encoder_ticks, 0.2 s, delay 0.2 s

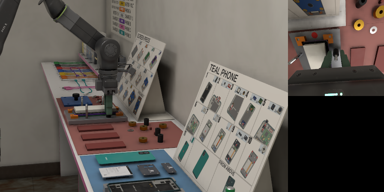R joints -5 40 89 0 51 6, 553 -22 44, 0 0 -100, -1 -100 0, 24. Torso joints 354. Base. Camera 206 -1673 498, 27 93 -23, 96 -28 1
1991,2504,3059,2048,2627,2115,24,354,0,0,2048

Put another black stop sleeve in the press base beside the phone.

1993,2456,3035,2048,2699,2113,24,354,0,0,2048
